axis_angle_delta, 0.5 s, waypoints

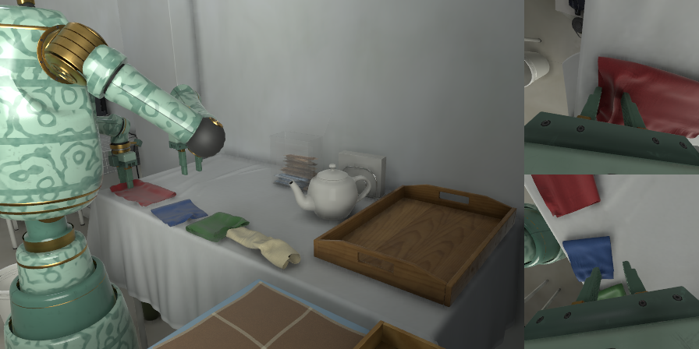R 392 -132 122, -1 1 -100, 100 -9 -1, 40. L 349 210 14, 1 -2 -100, 3 -100 2, 36. Base. Camera -334 -1142 495, 68 66 -31, 69 -72 -5

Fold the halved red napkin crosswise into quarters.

right position: 0.0 0.0 0.0
left position: 0.0 -0.2 -0.1; rotation: -0.98 0.13 0.15 0.8; gripper: 2.7
base: 0.0 0.0 0.0
